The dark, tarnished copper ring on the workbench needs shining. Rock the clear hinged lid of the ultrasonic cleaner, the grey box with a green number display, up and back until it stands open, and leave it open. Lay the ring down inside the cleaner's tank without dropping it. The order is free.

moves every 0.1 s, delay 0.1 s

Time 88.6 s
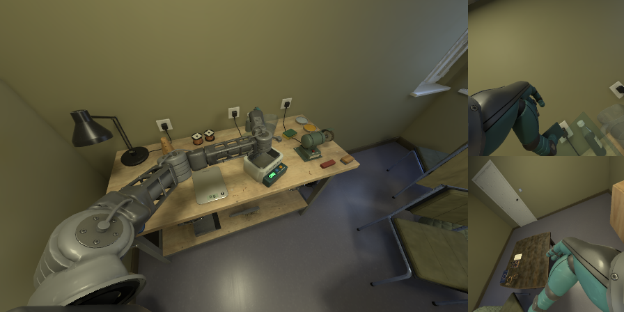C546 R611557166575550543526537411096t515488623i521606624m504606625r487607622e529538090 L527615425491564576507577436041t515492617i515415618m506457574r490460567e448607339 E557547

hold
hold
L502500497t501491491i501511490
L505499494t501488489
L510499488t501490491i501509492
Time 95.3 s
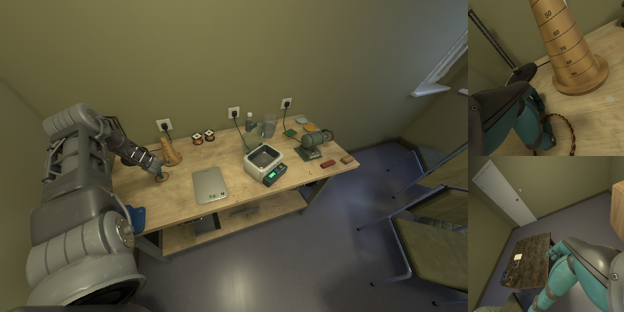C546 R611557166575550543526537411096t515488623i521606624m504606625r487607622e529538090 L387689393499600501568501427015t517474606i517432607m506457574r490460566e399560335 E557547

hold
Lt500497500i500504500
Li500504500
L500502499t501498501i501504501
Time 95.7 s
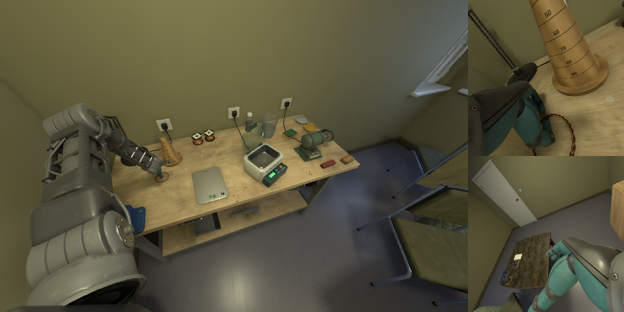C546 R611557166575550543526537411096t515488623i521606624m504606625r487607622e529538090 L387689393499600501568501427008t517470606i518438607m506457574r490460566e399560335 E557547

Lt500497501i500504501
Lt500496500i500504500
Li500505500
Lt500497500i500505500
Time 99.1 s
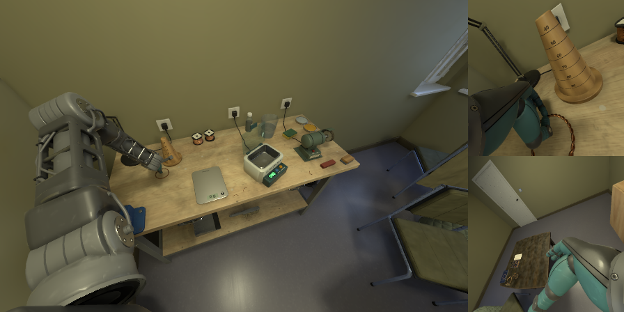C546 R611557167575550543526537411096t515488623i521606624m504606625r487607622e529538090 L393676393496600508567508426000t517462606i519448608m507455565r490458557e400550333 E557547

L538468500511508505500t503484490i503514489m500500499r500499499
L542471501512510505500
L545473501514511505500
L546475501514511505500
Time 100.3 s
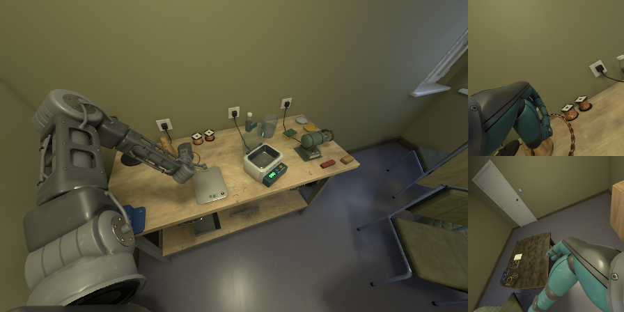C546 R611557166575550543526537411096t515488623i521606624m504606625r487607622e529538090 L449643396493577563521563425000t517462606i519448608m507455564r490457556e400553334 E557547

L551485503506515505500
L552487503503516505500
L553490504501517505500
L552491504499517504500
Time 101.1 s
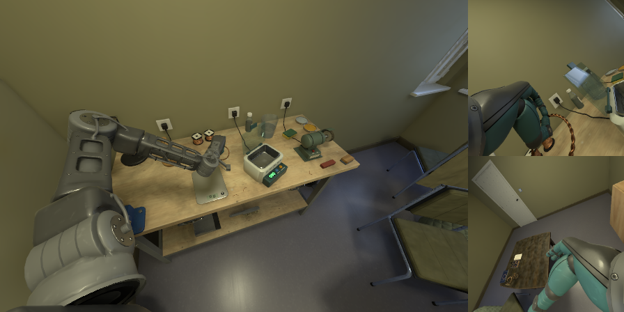C546 R611557166575550543526537411096t515488623i521606624m504606625r487607622e529538090 L491636400510579561478561424000t517462606i519448608m507455564r490457556e402569338 E557547

L544504505488513506500
L543506504486513506500
L543506505486513506500
L542506505486512506500
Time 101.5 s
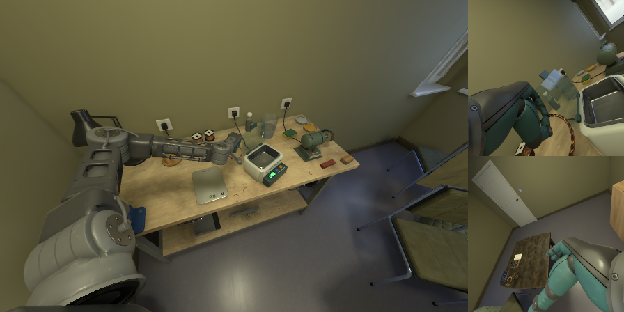C546 R611557166575550543526537411096t515488623i521606624m504606625r487607622e529538090 L507639401512589545462546420000t517462606i519448608m507455564r490457556e405580339 E557547

L544507506486512506500
L544507505487512507500
L542508505487512507500
L540509505487511507500
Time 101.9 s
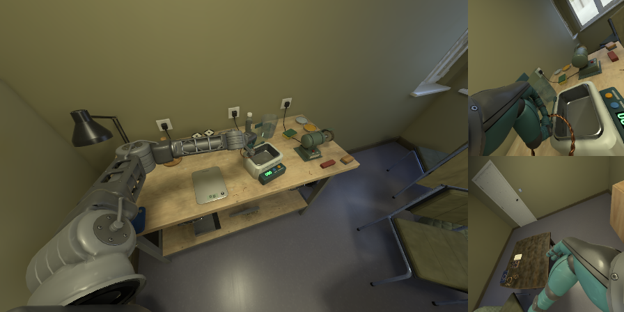C546 R611557166575550543526537411096t515488623i521606624m504606625r487607622e529538090 L527643402509597522443523421000t517462606i519448608m507455564r490457556e423599341 E557547

L538512505488510506500
L534514504490509505500
L528514503491507504500
L522513502493505504500
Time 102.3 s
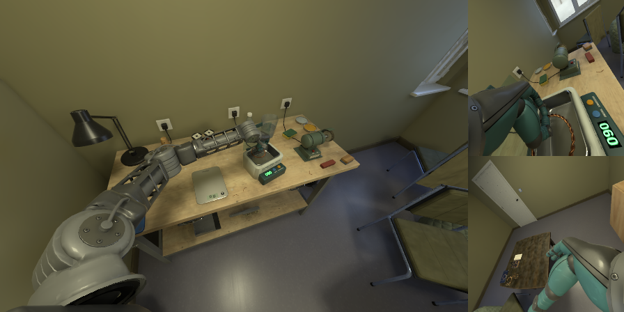C546 R611557166575550543526537411096t515488623i521606624m504606625r487607622e529538090 L541648403503600505432506427000t517462606i519448608m507455564r490457556e443604341 E557547

L515509502495503503500
L509505501
L503502500499500501500
hold
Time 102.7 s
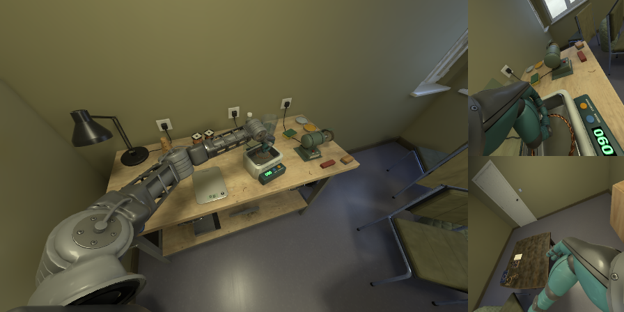C546 R611557167575550543526537411096t515488623i521606624m504606625r487607622e529538090 L546651403500600500430500428000t517462606i519448608m507455564r490457556e450604340 E557547

L500501500500500500500
hold
hold
L499502503500502500500
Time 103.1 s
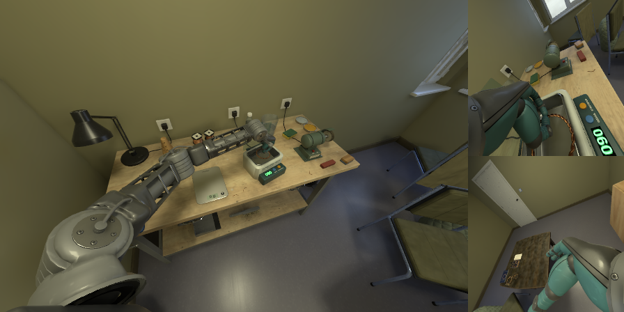C546 R611557166575550543526537411096t515488623i521606624m504606625r487607622e529538090 L546651403500600500430500428000t517462606i519448608m507455564r490457556e450604340 E557547

L498505505500504500500
L498509509500507500500
L498514512501510500500
L497519512501511500500
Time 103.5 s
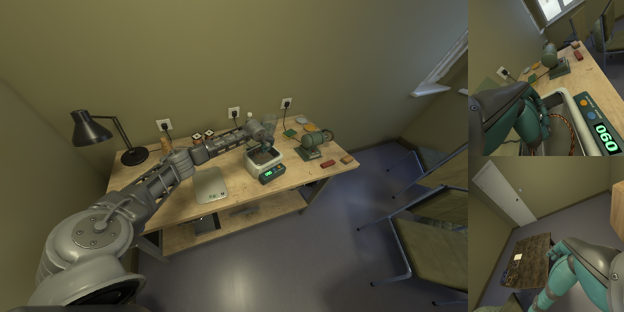C546 R611557166575550543526537411096t515488623i521606624m504606625r487607622e529538090 L545655407500600500424500436000t517462606i519448608m507455564r490457556e452604340 E557547

L498523510500509500500t503485491i503515488m500500499
L499526506500505500500
L500526503
L499525501500501500500
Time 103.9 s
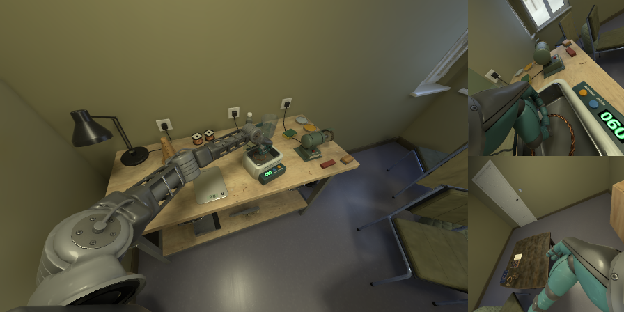C546 R611557166575550543526537411096t515488623i521606624m504606625r487607622e529538090 L544665409500600500418500442000t518462606i519448608m507455563r490457556e456607338 E557547

L500523500
L501516500
L500510500
L500504500
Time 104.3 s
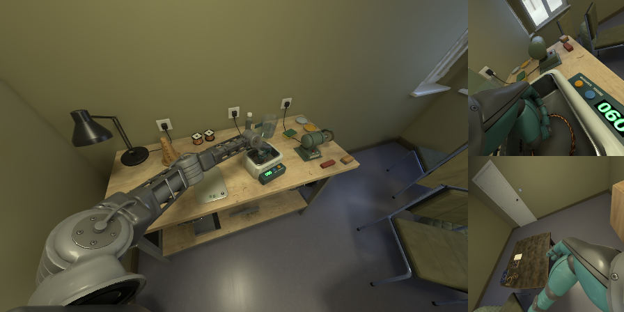C546 R611557166575550543526537411096t515488623i521606624m504606625r487607622e529538090 L544672409500600500418500443000t518462606i519448608m507455563r490457556e459608336 E557547

L500502500
hold
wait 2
L499502500
L499504500
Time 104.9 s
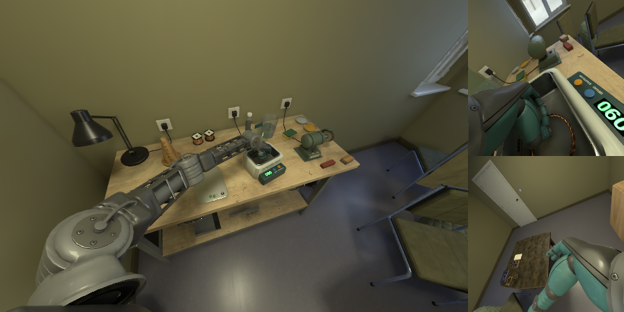C546 R611557166575550543526537411096t515488623i521606624m504606625r487607622e529538090 L544673409500600500418500443000t518462606i519448608m507455563r490457556e459609336 E557547

L500505500
L501505500
L501505500
L500505500
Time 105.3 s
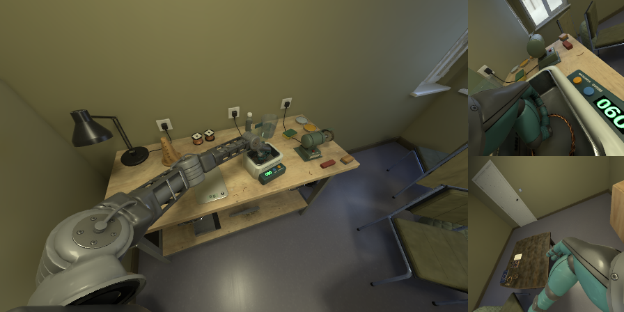C546 R611557166575550543526537411096t515488623i521606624m504606625r487607622e529538090 L544675409500600500418500443000t518462606i519448608m507455563r490457556e460609336 E557547

L500505500
L500505500
L500500500
L499499499
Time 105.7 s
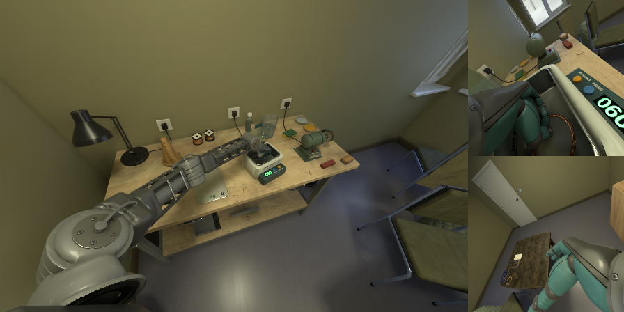C546 R611557167575550543526537411096t515488623i521606624m504606625r487607622e529538090 L544676410501600500418501443000t518463606i520448607m507455563r490457556e461609335 E557547

hold
L500500500
hold
hold
Lt502491496i502509494
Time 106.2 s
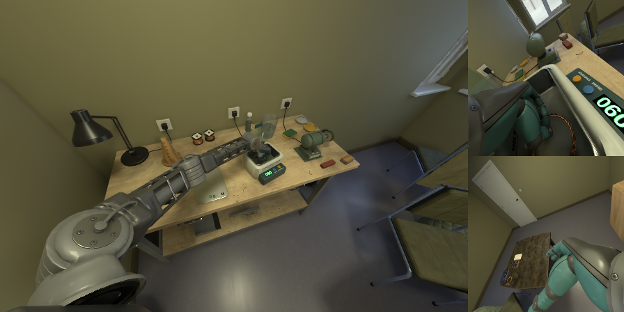C546 R611557166575550543526537411096t515488623i521606624m504606625r487607622e529538090 L544676409500600500418500443000t518463606i520448607m507455563r490457556e461609336 E557547

Lt500499500i500501500
Lt500502500i500498500
Lt500504501i500496500
Lt500508501i499489500m500501502r500501502
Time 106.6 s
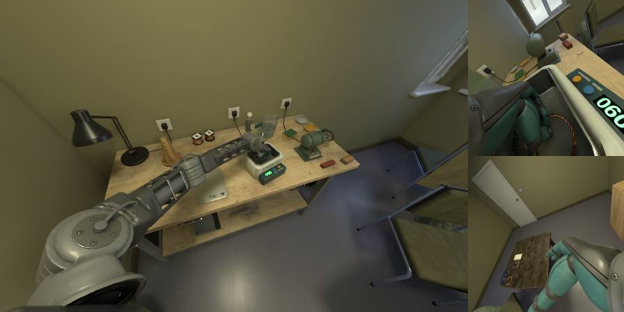C546 R611557166575550543526537411096t515488623i521606624m504606625r487607622e529538090 L544676409500600500418500443000t518464606i519447608m507455563r490457556e461609336 E557547

Lm500501506r500501505
Lt500504500r500503506
Lm499500506r500502506
L500499500m499500506r500501504
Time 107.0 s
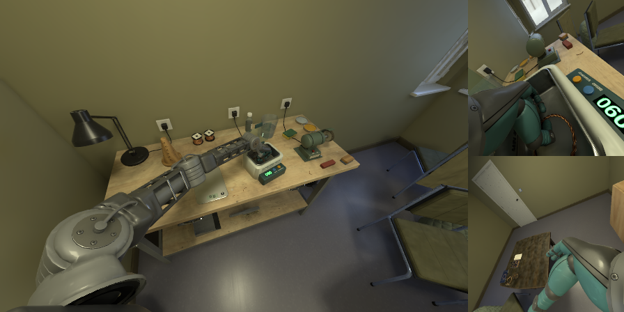C546 R611557166575550543526537411096t515488623i521606624m504606625r487607622e529538090 L544676409500600500418500443009t518471607i518436608m507456568r490459562e461609336 E557547

L500497500r500500503
L500491500t500499500
L499483500m500500501
L499473499
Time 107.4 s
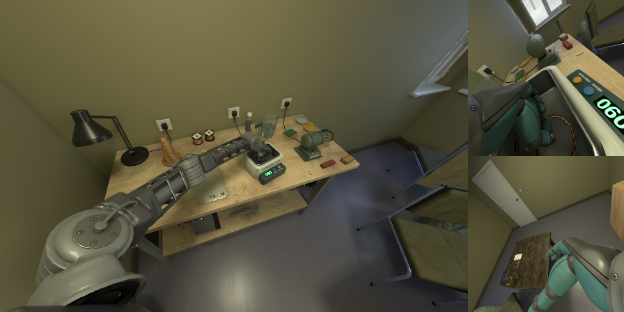C546 R611557166575550543526537411096t515488623i521606624m504606625r487607622e529538090 L544673409500600500418500443009t518471607i518436608m506456573r490460566e459609336 E557547

L499464499501500500500
L498459496502500498500t498510501i498489500
L496459490504500496500t497516507i497479510
L492464482508500494500t498520514i497471517
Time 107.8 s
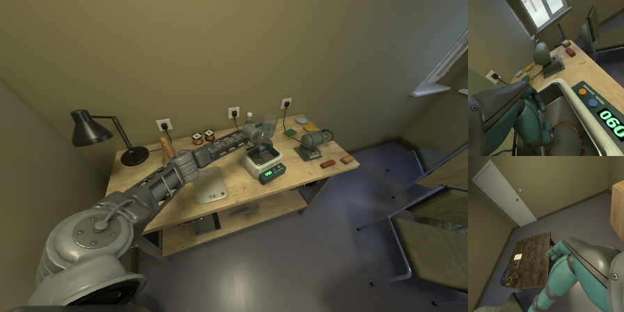C546 R611557167575550543526537411096t515488623i521606624m504606625r487607622e529538090 L544660409501600502418502443013t517472607i518433608m506457574r490460566e453606339 E557547

L490469473511500492500t499528515i499473513
L488474467513500490500t502527508
L487476465514500489500t501517501i501493500
L488477463515500489500t499507498i500496499
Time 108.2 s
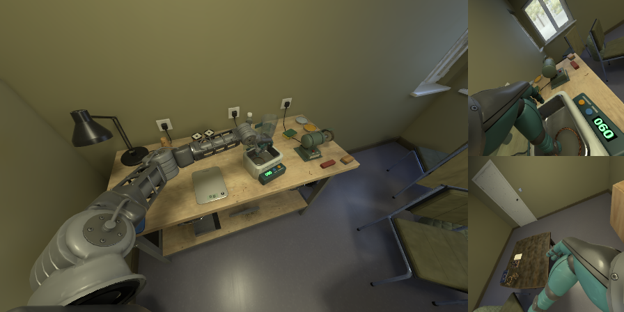C546 R611557166575550543526537411096t515488623i521606624m504606625r487607622e529538090 L540647400512598517419519444063t516505625i515398625m506457574r490460566e433605340 E557547

L488477463515500489500
L489479465514501489500t499501500e464487494
L489481469513501490500
L492483475511500491500
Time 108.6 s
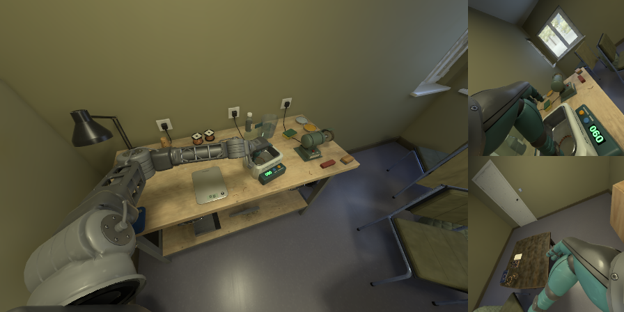C546 R611557166575550543526537411096t515488623i521606624m504606625r487607622e529538090 L535636384528587540425546452072t515512623i515395624m506457574r490460566e412600337 E557547

L495489483507500494500
L497494490504500497500
hold
hold
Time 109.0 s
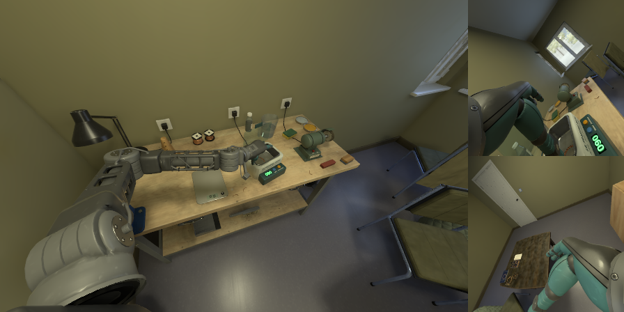C546 R611557167575550543526537411096t515488623i521606624m504606625r487607622e529538090 L533631378534581548429556457072t515512623i515395624m506457574r490460566e408599335 E557547

hold
hold
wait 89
L501498504500498499500t500496501i500504501
L502496509501495497500t500484501i500517499
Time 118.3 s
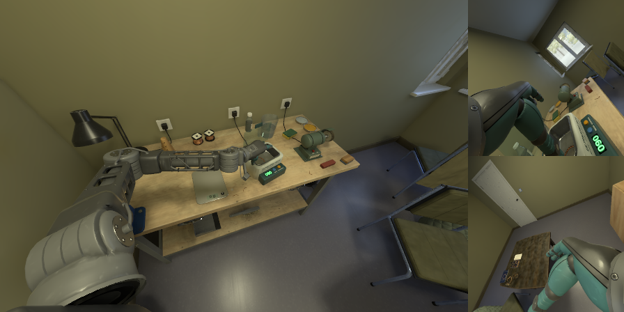C546 R611557166575550543526537411096t515488623i521606624m504606625r487607622e529538090 L533631378534581548429555457071t515512623i515395624m506457574r490460566e409599335 E557547

L503493517502490496500t500484500i500517497
L504491524503486494500t500488496i500513493
L506488529503483493500t500495495
L506487531503482493500t500496496i500500501
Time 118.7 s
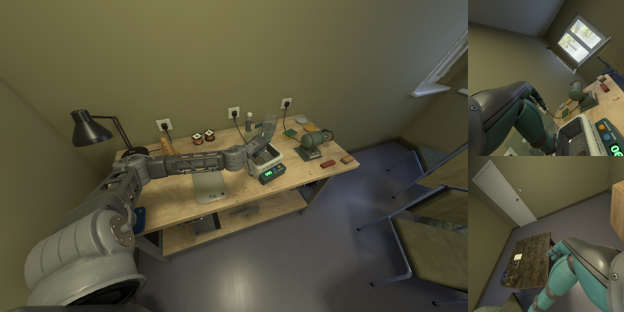C546 R611557167575550543526537411096t515488623i521606624m504606625r487607622e529538090 L535628386532577555440561448043t516494622i515415619m506457574r490460566e413606334 E557547

L506487532503482493500t500493502i501506500m500500499r500500499
L506487532503482493500t499499498i500500498m500500501r500500501
L507487532504482492500t498500496m500500501r500500501
L507487532504482492500t499502496e539512497
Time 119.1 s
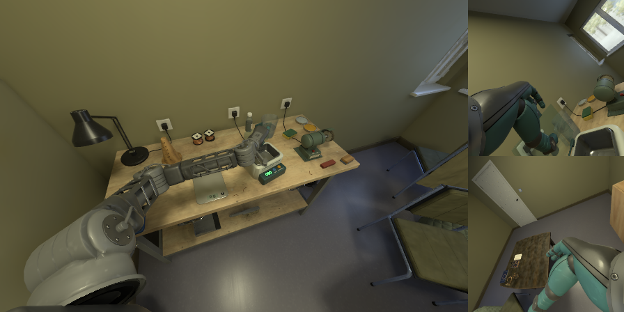C546 R611557166575550543526537411096t515488623i521606624m504606625r487607622e529538090 L537622402523571566465570437039t515490618i515416618m506457574r490460566e430619331 E557547

L506488532503482493500t500501498i500499500
L504487532503483494500
L501489529503487495500
L497490526503490496500
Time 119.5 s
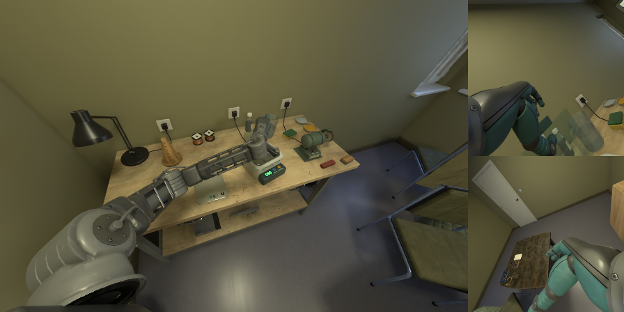C546 R611557166575550543526537411096t515488623i521606624m504606625r487607622e529538090 L539617415513567573486574435040t515491617i515415617m506457575r490460566e445621330 E557547

L492491524503494497500
L489493522
L488496520
L488498518
